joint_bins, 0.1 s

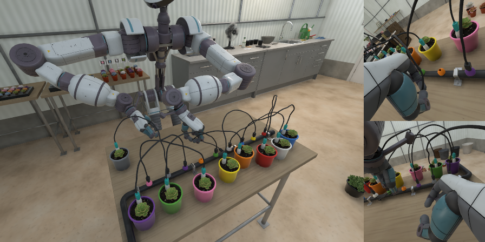R joints 100 84 -132 141 -24 -38 153, 445 -221 104, 23 67 -71, 94 -33 0, 10, tips 24 37 133, 26 80 135, 9 54 93. L joints 87 14 -92 106 40 -115 124, 589 -86 92, -5 6 -100, -79 -61 0, 0, tips 24 -46 134, 28 -65 136, 9 -56 79. Torso joints 506. Base. Camera 1145 -427 637, -75 37 -54, 46 89 -3

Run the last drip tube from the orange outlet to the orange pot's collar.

128 128 128 128 128 128 128 21 128 128 128 128 128 128 128 128 128 132 126 124 124 136 128 128 0 128 128 128 128 128 128 128 128 128 128 128 128 128
